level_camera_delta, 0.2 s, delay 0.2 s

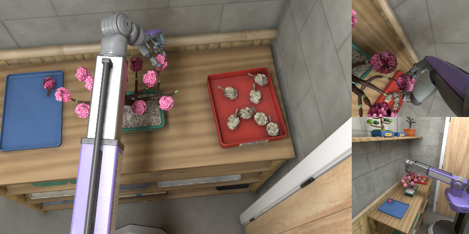R -54 1029 649, 54 74 -40, 16 38 91, 40, tips 15 16 122, 24 71 123, 6 73 123, -8 29 64, -17 31 57. Base. Camera 2053, 0 92 39, 100 0 0

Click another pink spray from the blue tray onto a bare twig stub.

R502506499499500500486t500521495i499490498m500487496r500500498l501500501 B500500500
